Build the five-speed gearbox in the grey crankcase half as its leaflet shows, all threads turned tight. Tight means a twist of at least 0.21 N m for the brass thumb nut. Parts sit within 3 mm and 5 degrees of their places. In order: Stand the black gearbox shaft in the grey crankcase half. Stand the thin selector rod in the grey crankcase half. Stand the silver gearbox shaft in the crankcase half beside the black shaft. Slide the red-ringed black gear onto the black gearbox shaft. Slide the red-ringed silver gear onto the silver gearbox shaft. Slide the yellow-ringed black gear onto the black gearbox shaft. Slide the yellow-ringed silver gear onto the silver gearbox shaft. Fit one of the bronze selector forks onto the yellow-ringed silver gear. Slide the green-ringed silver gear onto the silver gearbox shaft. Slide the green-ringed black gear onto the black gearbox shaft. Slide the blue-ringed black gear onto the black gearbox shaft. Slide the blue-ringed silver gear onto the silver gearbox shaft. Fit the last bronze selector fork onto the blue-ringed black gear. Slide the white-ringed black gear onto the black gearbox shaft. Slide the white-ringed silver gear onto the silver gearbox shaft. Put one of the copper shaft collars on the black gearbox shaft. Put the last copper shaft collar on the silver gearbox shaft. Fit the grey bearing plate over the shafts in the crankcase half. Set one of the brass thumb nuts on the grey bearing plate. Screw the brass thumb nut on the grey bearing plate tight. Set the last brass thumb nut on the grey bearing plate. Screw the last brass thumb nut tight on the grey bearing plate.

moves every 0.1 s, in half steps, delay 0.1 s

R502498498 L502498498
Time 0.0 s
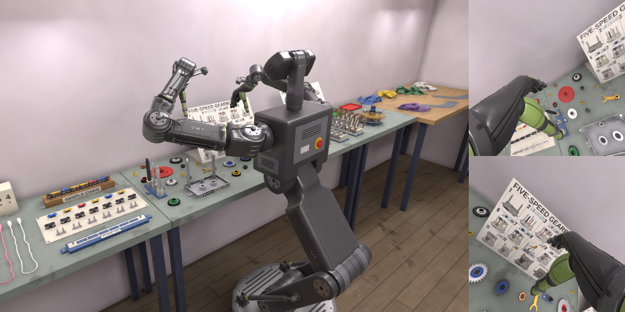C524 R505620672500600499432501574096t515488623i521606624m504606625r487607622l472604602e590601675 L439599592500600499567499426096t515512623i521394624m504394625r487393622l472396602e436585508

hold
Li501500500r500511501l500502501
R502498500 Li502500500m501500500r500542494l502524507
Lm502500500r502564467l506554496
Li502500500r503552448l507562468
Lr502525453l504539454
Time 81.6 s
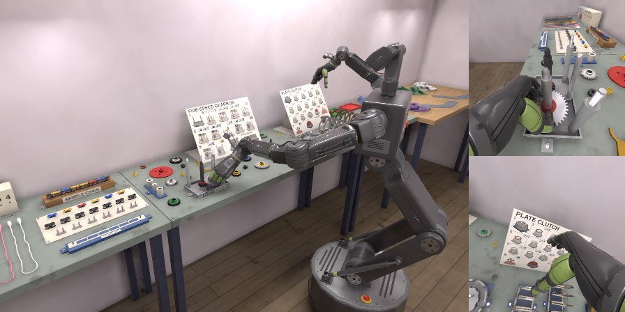C524 R627607751484598492452500588096t515488623i521606624m504606625r487607622l472604602e711601728 L474677586454584528553501585020t517477606i517428608m506456574r490460566l479461559e558624536

L502448500
L502440500
L500432498e496470494
L502426498e496466494
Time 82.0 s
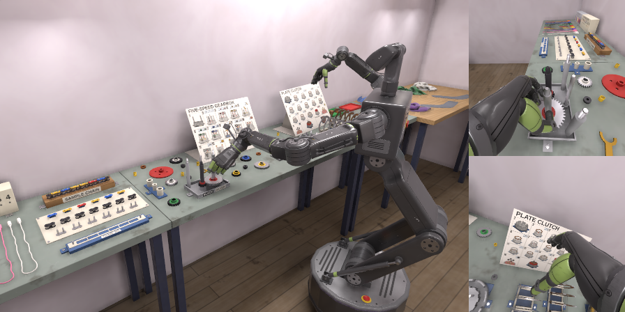C524 R627607751484598492452500588096t515488623i521606624m504606625r487607622l472604602e711601728 L475665586454584528553501585020t517477606i517428608m506456574r490460566l479461559e558621534

L502420498500502500500
L508422498500508500500
L518434495500514498500
L546468496498524498500
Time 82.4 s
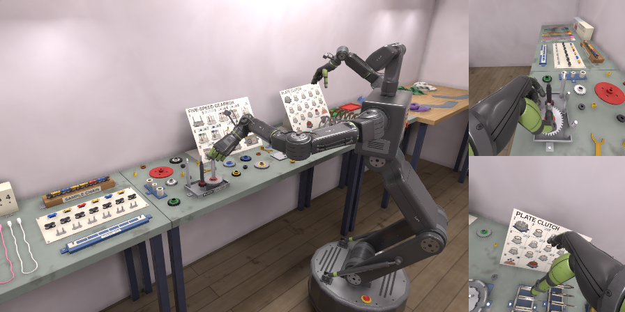C524 R627607751484598492452500588096t515488623i521606624m504606625r487607622l472604602e711601728 L476649586455584530556501583020t517477606i517428608m506456574r490460566l479461559e558614532

L574502499498532498500t500503500i500498500
L590528508498536496500
L591542522498534496500
L578554539498534496500e517506473
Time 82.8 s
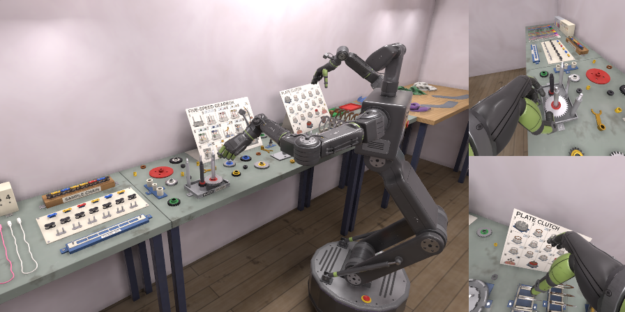C524 R627607751484598492452500588096t515488623i521606624m504606625r487607622l472604602e711601728 L489650587463585537572501570023t517479606i517427608m506456574r490460566l479461559e563613520

L560560555498536498500e506510494
L537562568498536498500e493518516
L519564577498536496500
L497560576496534496500
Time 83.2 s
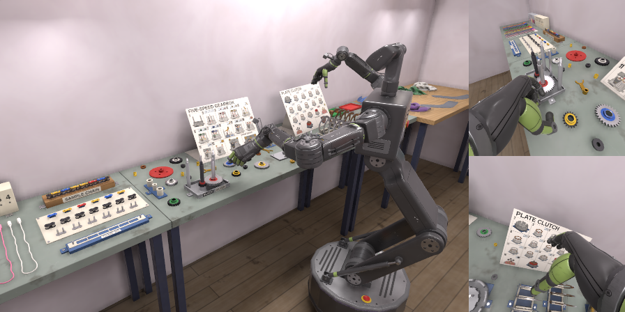C524 R627607751485598492452500588096t515488623i521606624m504606625r487607622l472604602e711601728 L503664600477587544589501546024t517480606i517426608m506456574r490460566l479461559e564616518

L485550567496534498500
L484538545498528500500
L489524523500522500500
L494510506500512500500
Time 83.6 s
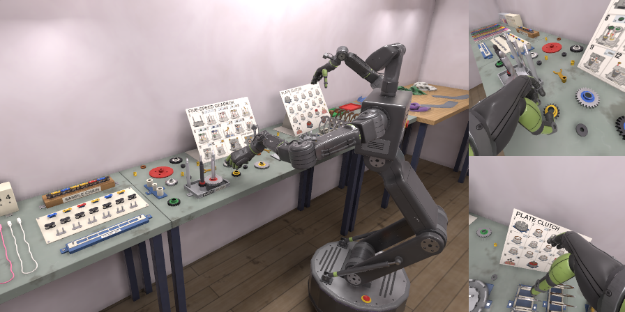C524 R626607751485598492452500588096t515488623i521606624m504606625r487607622l472604602e711601728 L501674613488588546596500527024t517480606i517426608m506456574r490460566l479461559e561621526

hold
hold
hold
hold
L504518500
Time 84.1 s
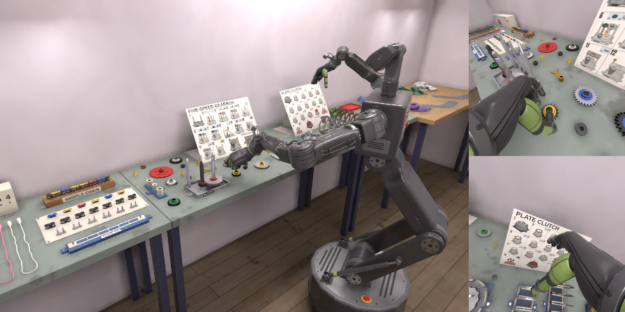C524 R627607751484598492452500588096t515488623i521606624m504606625r487607622l472604602e711601728 L501675614490588546598500521024t517480606i517426608m506456574r490460566l479461559e561621527

L506536500
L504542500
L502536498
L502522500e500504504
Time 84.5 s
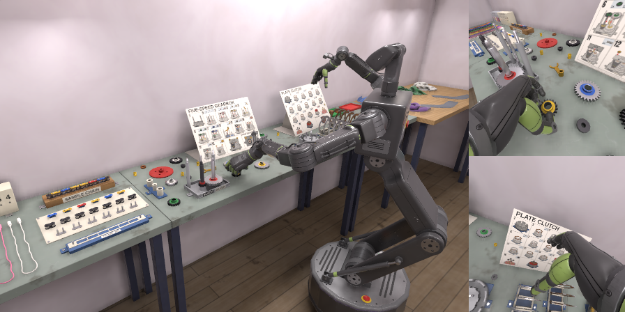C524 R627607751484598492452500588096t515488623i521606624m504606625r487607622l472604602e711601728 L501683614490588546598500522024t517480606i517426608m506456574r490460566l479461559e561624528

hold
hold
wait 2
Lt500496500i500505500
hold
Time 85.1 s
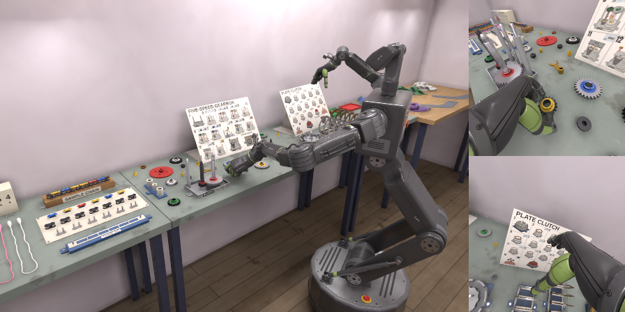C524 R627607751484598492452500588096t515488623i521606624m504606625r487607622l472604602e711601728 L502685614490588546598500521024t517480606i517426608m506456574r490460566l479461559e561625528

hold
Lt500500499i500501500
Lt500497499i501504499m500500498r500500499l500500499
Lt500501500i500502500m500500499r499500500l501500500
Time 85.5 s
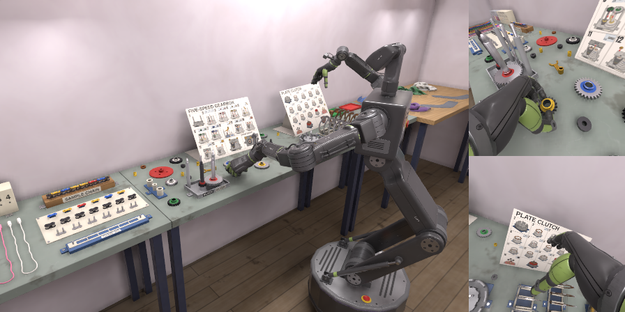C524 R627607751484598492452500588096t515488623i521606624m504606625r487607622l472604602e711601728 L501685614490588546598500521018t517477606i517431608m506456574r490460566l479461559e561625528

Lt500496499i501506498m500500498r500500499l500500499
Lt500499501i499498501m500500501r500500501l500500501
hold
L500502498
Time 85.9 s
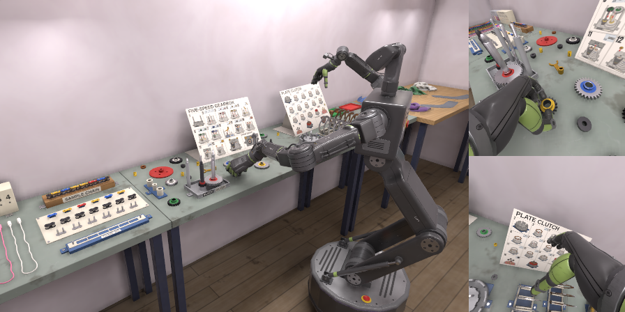C524 R627607751484598492452500588096t515488623i521606624m504606625r487607622l472604602e711601728 L501685614490588546598500521014t517474606i517434607m506457573r490460566l478461559e561624528

L500506498i500499500
L502510500
L502508500
L502506498
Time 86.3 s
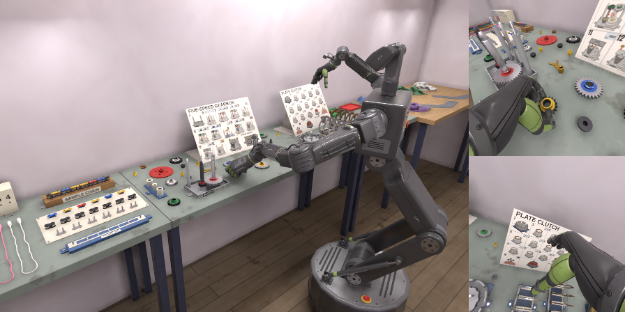C524 R627607751484598492452500588096t515488623i521606624m504606625r487607622l472604602e711601728 L501686614490588546598500522015t517474606i517432608m506456574r490460566l478461560e561625529

hold
hold
Lt500496500i500505500
hold
hold
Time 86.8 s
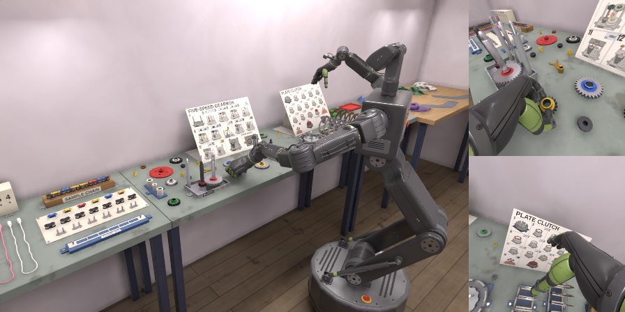C524 R627607751484598492452500588096t515488623i521606624m504606625r487607622l472604602e711601728 L501686614490588546598500521013t517473606i517434607m506456574r490460566l478461560e561625529

Lt500501500i500500501
Lt500497499i501503499m500500499r500500499l501500499
Lt500493498i501507497m500500497r500500497l501500497
Lt500490497i501509496
Li501509496m500500497r500500497l501500497
L502504498t501490497i502511496m500500497r500500497l501500497
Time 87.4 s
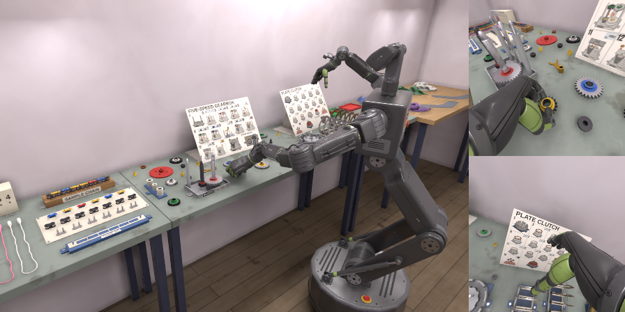C524 R627607751484598492452500588096t515488623i521606624m504606625r487607622l472604602e711601728 L501686614490588546598500521011t518471606i518436607m506456572r490460564l479461558e561625529

Lm500500497
Lt501490496m500500497r500500497l500500498
Lm500500497r500500497l500500498
L502502498
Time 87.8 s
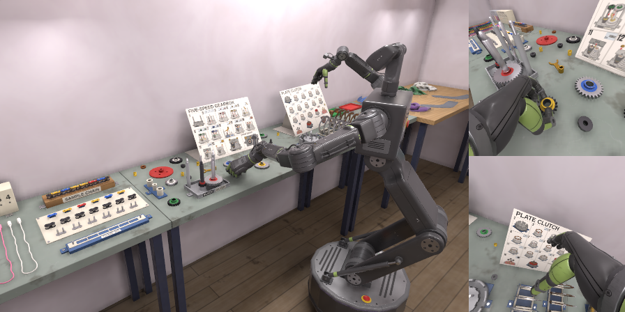C524 R627607751484598492452500588096t515488623i521606624m504606625r487607622l472604602e711601728 L501686614490588546598500521010t518471606i518436608m506456568r490460560l479461554e561625529

L502496498m500500497r500499497l500499498
L502486500
L502476500t500491497i501509496m500499497
L502468498t500495498i501506497r499499499l500499499
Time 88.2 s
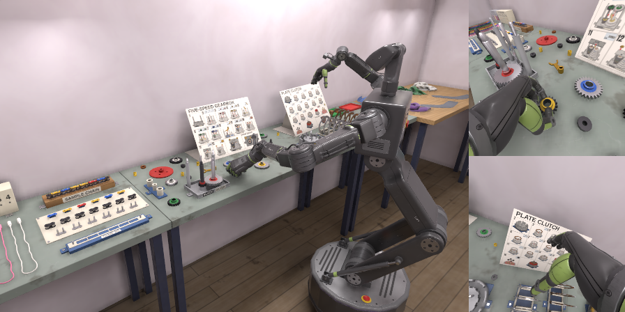C524 R626607751485598492452500588096t515488623i521606624m504606625r487607622l472604602e711601728 L501685614490588546598500522010t518471606i518436608m506456565r490459557l479460552e561625529

L502470496t500496498i501505498
L502476498t500495497i501506497r500499499l500499499
Lt500494497i501507497r500498499l500499499
Lt500492497i501508496
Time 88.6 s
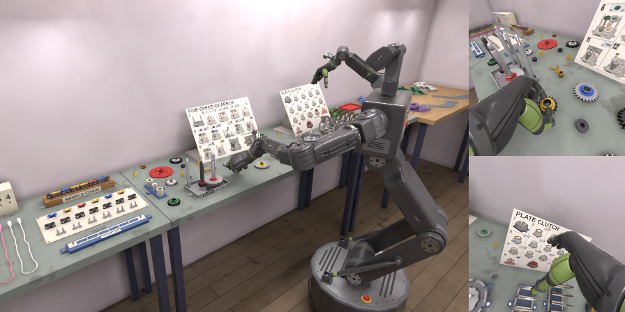C524 R627607751484598492452500588096t515488623i521606624m504606625r487607622l472604602e711601728 L502680614490588546598500522011t518471606i518436608m506455563r490458556l478459551e561623527

Lt501491496i502509495
Lt501490496i502510495
Lt501490495i502511494
hold
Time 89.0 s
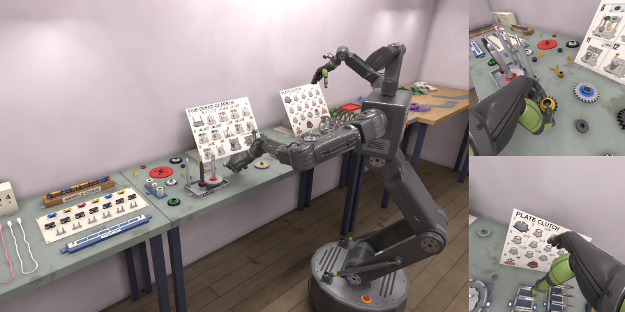C524 R627607751484598492452500588096t515488623i521606624m504606625r487607622l472604602e711601728 L501680614490588546598500522011t517471607i518436608m506455563r490457556l478458551e561623527

hold
L503474488
L507448476500502500500
L506424458
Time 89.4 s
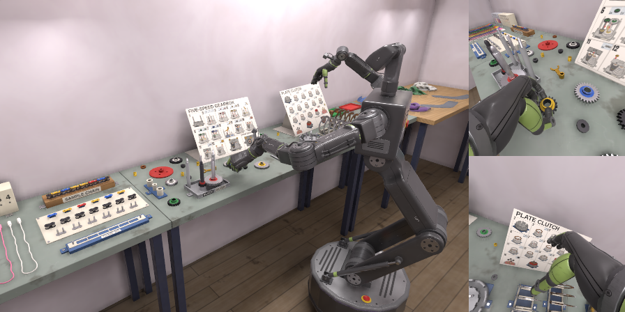C524 R627607751485598492452500588096t515488623i521606624m504606625r487607622l472604602e711601728 L502677612490588546598500521011t517471606i518436608m506455563r490457556l478458551e561622526

L506412446500502500500e520454447
L499406438502504500500e524452447
L491406434
L479410431
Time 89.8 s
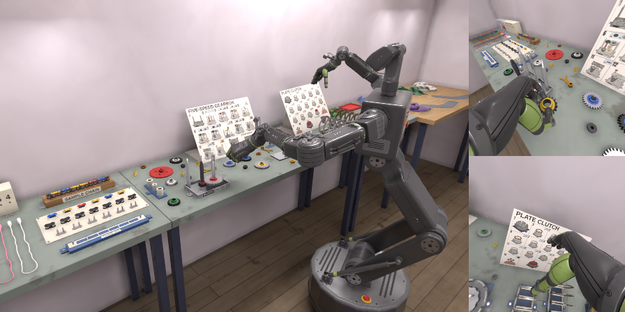C524 R627607751484598492452500588096t515488623i521606624m504606625r487607622l472604602e711601728 L502658601491588547598500519011t517471606i518436608m506455563r490457556l478458551e565613516

L467416431500502500500
L449426432
L433438437500502502500
L417456444502504502500
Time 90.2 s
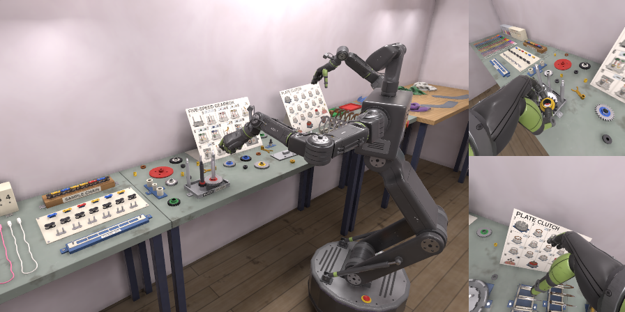C524 R627607751484598492452500588096t515488623i521606624m504606625r487607622l472604602e711601728 L493642587491588547598500518011t517471606i518436608m506455563r490457556l478458551e570608509

L406478454
L400498466500502500500
L405516480500502502500e459500562
L425526489500502502500
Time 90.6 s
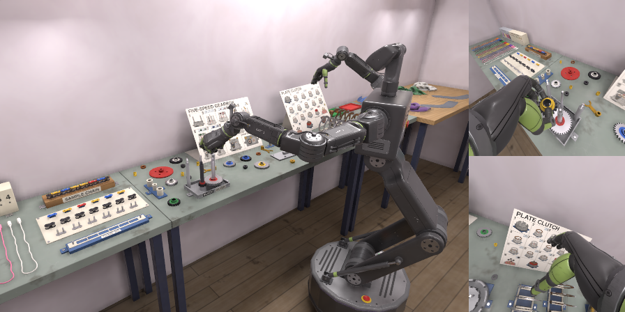C524 R626607751485598492452500588096t515488623i521606624m504606625r487607622l472604602e711601728 L472639578493587548599499516010t517471606i518436608m506455563r490457556l478458551e565608515

L450528494
L478520499
L494506500
hold
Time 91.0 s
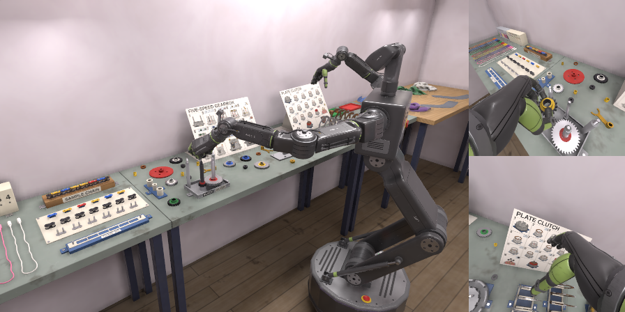C524 R626607751485598492452500588096t515488623i521606624m504606625r487607622l472604602e711601728 L462644577493587548599500515010t517471606i518436608m506455563r490457556l478458551e560609525

hold
hold
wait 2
L504496502
hold
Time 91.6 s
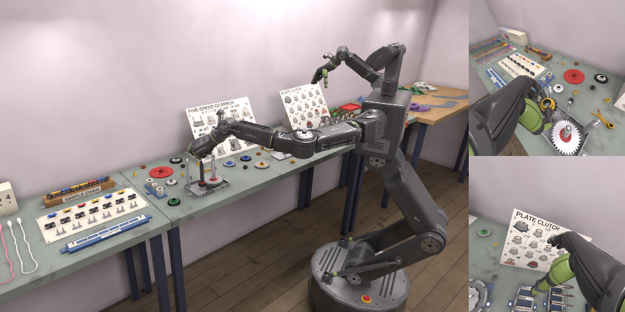C524 R627607751485598492452500588096t515488623i521606624m504606625r487607622l472604602e711601728 L462644577492587548599500515010t517471606i518436608m506455563r490457556l478458551e560609525

L502496500
hold
hold
hold
L502508498502502502500
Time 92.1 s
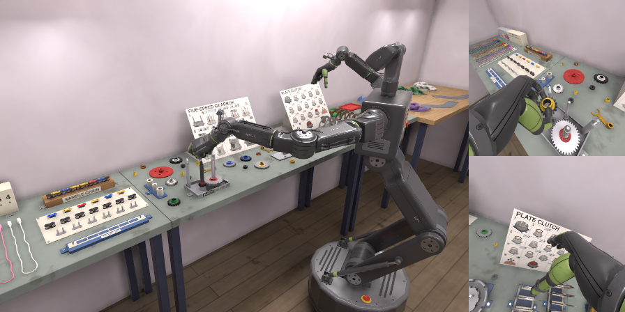C524 R627607751485598492452500588096t515488623i521606624m504606625r487607622l472604602e711601728 L462644578492587548599500515010t517471606i518436608m506455563r490457556l478458551e560609525

L502520496
L502526494502500500500
L502526496
L502524500
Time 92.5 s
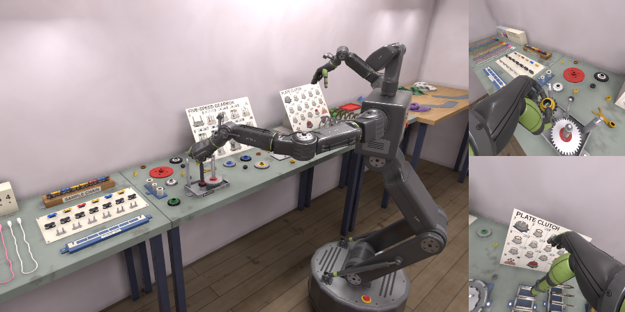C524 R627607751484598492452500588096t515488623i521606624m504606625r487607622l472604602e711601728 L462649577493587549599500514010t517471606i518436608m506455563r490457556l478458551e560610524

L504524500
L504524500
L502520498
L502512500
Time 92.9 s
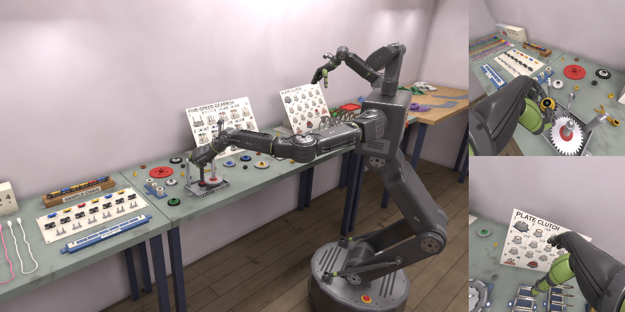C524 R627607751485598492452500588096t515488623i521606624m504606625r487607622l472604602e711601728 L463654577492587549599500514010t518471606i518436608m506455563r490457556l478458551e561613524

hold
hold
hold
L502518498
L502542498
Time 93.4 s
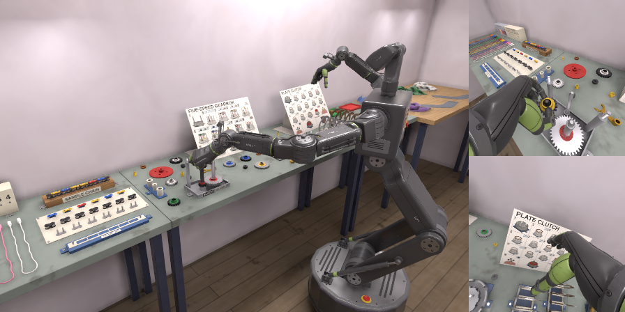C524 R627607751484598492452500588096t515488623i521606624m504606625r487607622l472604602e711601728 L463656577492587549599500514011t518471606i518436608m506455563r490457556l478458551e561614525

L502560500
L500562500
L502550498
L502536498
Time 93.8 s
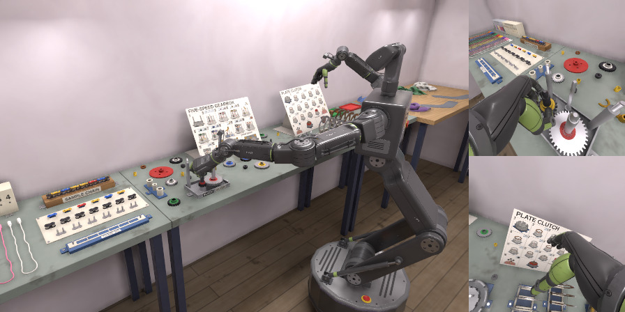C524 R627607751484598492452500588096t515488623i521606624m504606625r487607622l472604602e711601728 L463667577493587549599500514011t518471606i518436608m506455563r490457556l478458551e561618526

L502524500
L502518500
L502508498
hold
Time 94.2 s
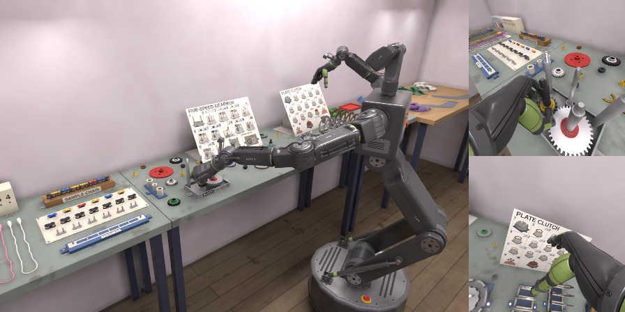C524 R627607751484598492452500588096t515488623i521606624m504606625r487607622l472604602e711601728 L463674577493587549599500514011t518471606i518436608m506455563r490457556l478458551e561621528

hold
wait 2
L502498500t500495498i501506498
Lt499500500i500501500
Lt500502500i500498500
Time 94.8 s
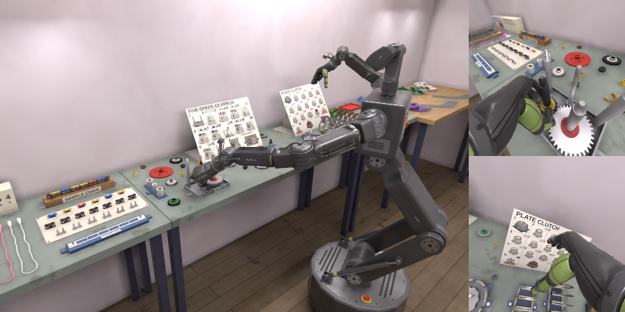C524 R627607751484598492452500588096t515488623i521606624m504606625r487607622l472604602e711601728 L463675577492587549599500515011t518471606i518436608m506455563r490457556l478458551e561621528

Lt500505502i500496500
Lt499508501i499493499m500501503r500501502l500501501
Lt499508501m500500506r500503503l501502505
Lt499506500m500500506r500501505l500501504
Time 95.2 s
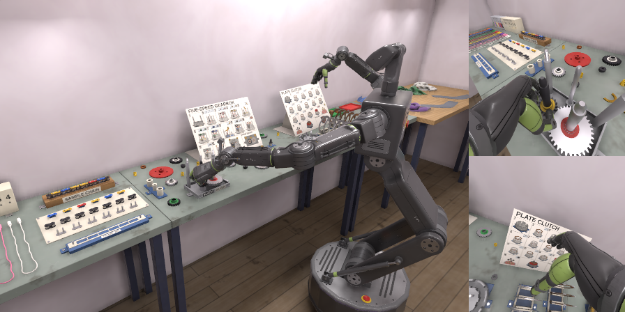C524 R627607751484598492452500588096t515488623i521606624m504606625r487607622l472604602e711601728 L463675577492587549599500515018t517476607i517430608m506456564r490458557l478459551e561621528

Lt499502499i500499500m500500506r500501503l501502504
Lt500499498m500500505r500500502l500501504
Lt500499499m500501505r500501506l501501505
Lt500496499i500503499m500500502r500501504l501500503
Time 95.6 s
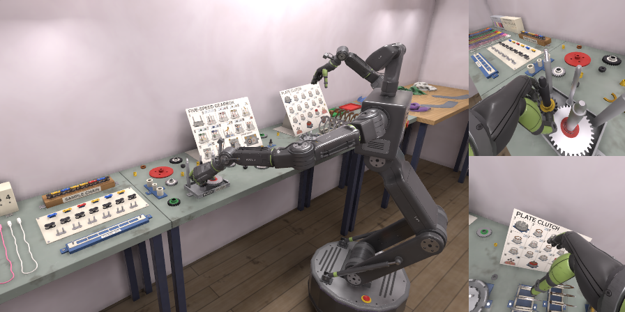C524 R627607751484598492452500588096t515488623i521606624m504606625r487607622l472604602e711601728 L463675577492587549599500515022t517479606i517428607m506456572r490459561l478461557e561621528

Lt500495499i501505498m500500498r500500501l501499499
Lt500494499i501506498m500500497r500500497l501500497
L502488500t500501501i499498501m500500501r500500502l500500501
L502470500i499496502m500500503r500500502l500500502
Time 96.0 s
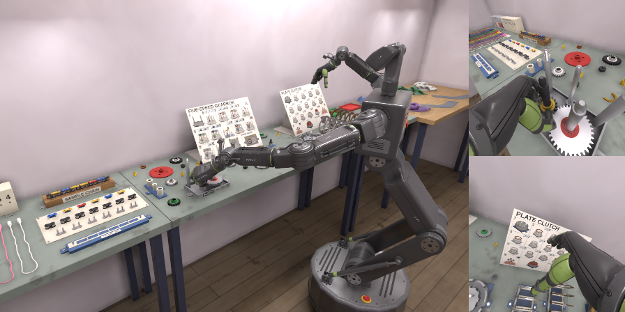C524 R627607751484598492452500588096t515488623i521606624m504606625r487607622l472604602e711601728 L463675577493587549599500514016t517475605i518433606m506456571r490460563l479461557e561621528

L502454498r500500502l500500502e498478492
L502446498r500500501l500500501e502474490
L502436498e502472490
L502428500
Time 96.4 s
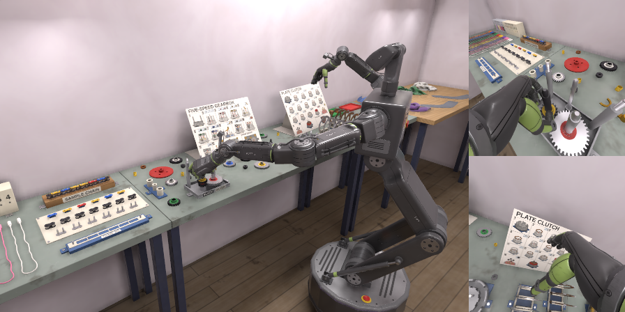C524 R627607751484598492452500588096t515488623i521606624m504606625r487607622l472604602e711601728 L463667577492587549599501515020t517477607i517429608m506456574r490460565l479461559e561618526

L504418502500498500500
L510410508500496500500
L531424523500494500500
L560458547500492500500
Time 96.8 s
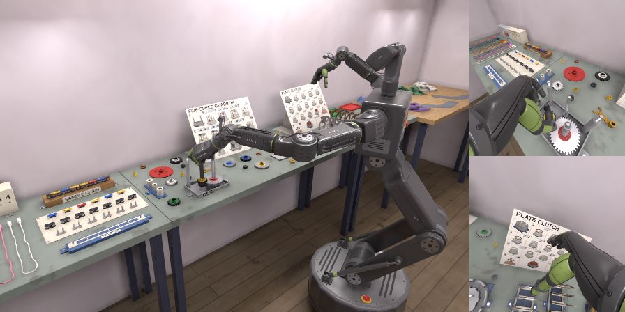C524 R627607751485598492452500588096t515488623i521606624m504606625r487607622l472604602e711601728 L464648578491587549599501517020t517477607i517429608m506456574r490460566l479461560e561611524

L581488567498490500500t500503500i500497500
L589500572498490500500
L589506574500492498500e502496496
L587508574500494498500
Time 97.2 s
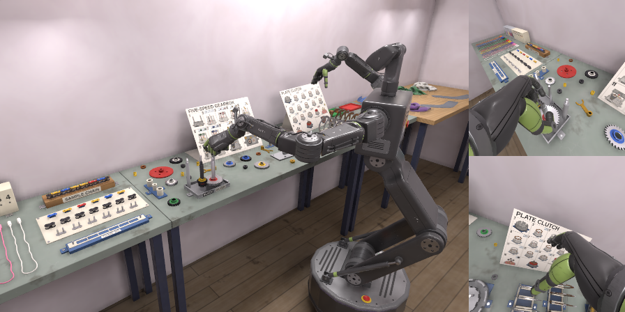C524 R627607751484598492452500588096t515488623i521606624m504606625r487607622l472604602e711601728 L481645592487587547597501524024t517480607i517426608m506456574r490460566l479461560e563610518

L585510574500494498500
L587514572500494498500
L587516570500494498500
L585518570500494498500e482506537
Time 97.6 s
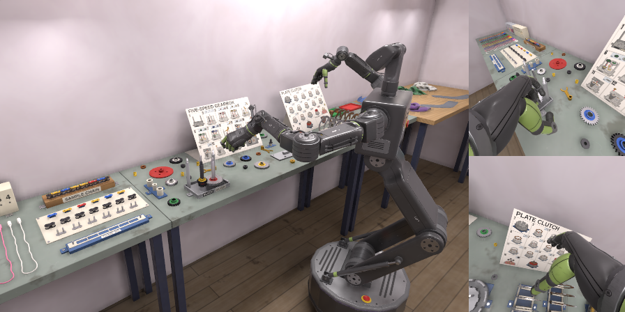C524 R627607751485598492452500588096t515488623i521606624m504606625r487607622l472604602e711601728 L499648608485587546596501529024t517480607i517426608m506456574r490460566l479461560e562610521

L583524570500494498500
L583528570500494500500
L583536566500494500500
L581542565498494498500
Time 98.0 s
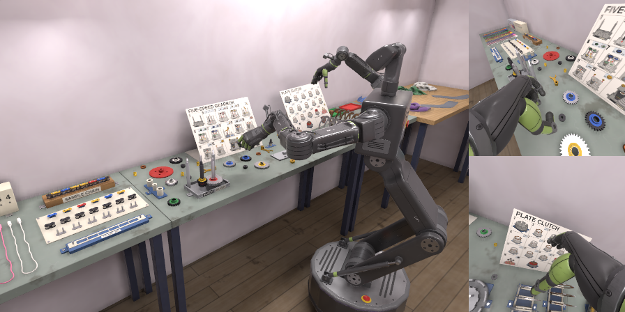C524 R627607751484598492452500588096t515488623i521606624m504606625r487607622l472604602e711601728 L517654623483588545594501533024t517480607i517426608m506456574r490460566l479461560e558613531

L573554559498494498500e485528575
L562566553500492498500
L548572538500492500500
L529568521500494500500
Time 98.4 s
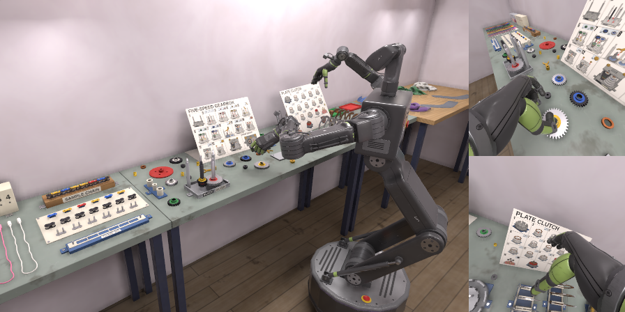C524 R627607751484598492452500588096t515488623i521606624m504606625r487607622l472604602e711601728 L532667635482588544592500538024t517480607i517426608m506456574r490460566l479461560e555620546

L512550505500496500500
L504522500
hold
hold
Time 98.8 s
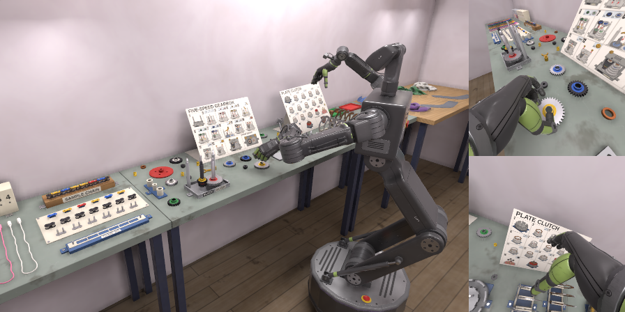C524 R627607751484598492452500588096t515488623i521606624m504606625r487607622l472604602e711601728 L535675637481588543591500541024t517480607i517426608m506456574r490460566l479461560e556627551

hold
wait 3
L500498494
hold
hold
